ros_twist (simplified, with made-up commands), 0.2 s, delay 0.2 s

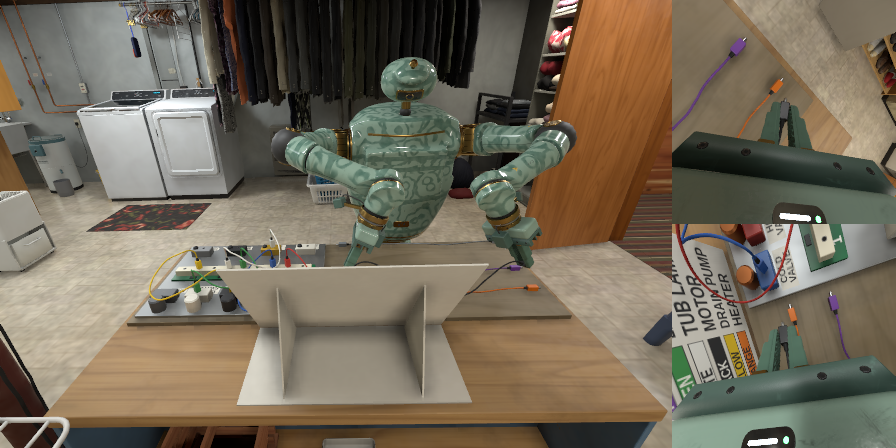R 557 -222 109, 1 -41 -91, -99 12 -7, 12. L 573 204 109, 6 51 -86, 85 42 31, 12. Base. Camera 1212 -262 537, -90 2 -43, 3 100 -3

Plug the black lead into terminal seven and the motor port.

right_twist: {linear: {x: -0.027, y: 0.029, z: 0.085}, angular: {x: 1.03, y: -0.20, z: -0.15}}
right_gripper: {position: 0.000}
left_twist: {linear: {x: -0.055, y: -0.081, z: 0.088}, angular: {x: -0.85, y: -0.77, z: 0.84}}
left_gripper: {position: 0.000}
cmd_vel: {linear: {x: 0.000, y: 0.000}, angular: {z: 0.00}}
